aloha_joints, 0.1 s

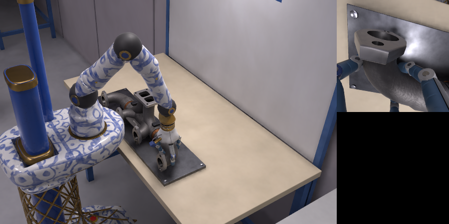R joints 64 34 28 133 -43 19 -73, 332 -208 63, 5 0 -100, 27 96 2, 73, tips 0 -56 146, 14 10 149, -50 33 147. Torso joints 583. Base. Camera -395 -1320 1231, 44 68 -58, 85 -53 2
[1.113, 0.593, 0.485, 2.314, -0.759, 0.334, -1.281, 0.51, 0.000, -0.056, 0.146, 0.014, 0.010, 0.149, -0.050, 0.033, 0.147, 0.583, 0.000, 0.000, 0.000]

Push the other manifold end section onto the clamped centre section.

[1.111, 0.581, 0.493, 2.329, -0.751, 0.331, -1.276, 0.41, 0.001, -0.032, 0.143, -0.020, -0.009, 0.121, -0.019, 0.019, 0.143, 0.583, 0.000, 0.000, 0.000]
